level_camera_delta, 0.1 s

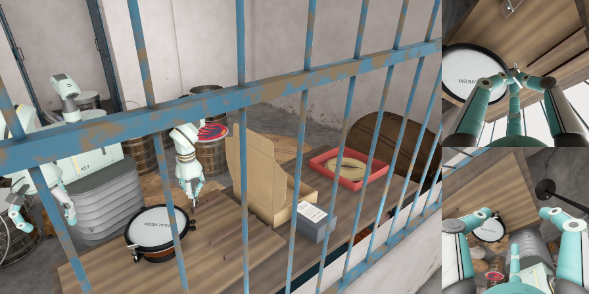R -418 417 495, 1 100 0, -93 1 36, 91, tips 0 -54 146, 47 27 147, -47 26 147. L -140 610 806, 1 100 1, 89 -2 46, 0, tips 0 10 146, 6 -5 144, -4 -5 145. Base. Camera 822, -3 46 89, 100 6 0

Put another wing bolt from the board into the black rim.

R500500499500500500501t500500500i500500500m500500500 L493513458500500499515t500480488i479513483m522515481 B500500500
